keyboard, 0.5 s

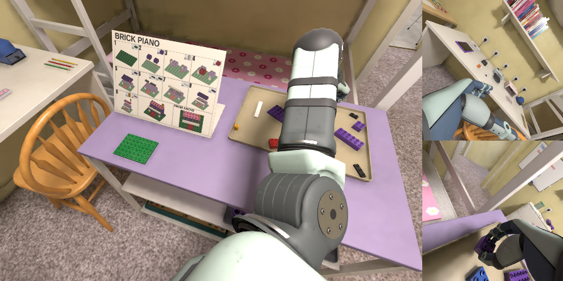R 466 527 590, 2 100 4, 100 -2 1, 26, tips 13 19 104, 20 58 106, 5 58 105, -8 35 48. L -506 332 37, -16 -9 98, 94 -31 12, 81, tips 13 10 103, 18 -89 104, 3 -89 105, -11 -90 102. Base. Head -47 53. Camera 589, 0 80 60, 100 0 0

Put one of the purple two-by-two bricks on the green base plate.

R> a17 r111 s9 i9 q6 l7 x15 ring 0 1 -1
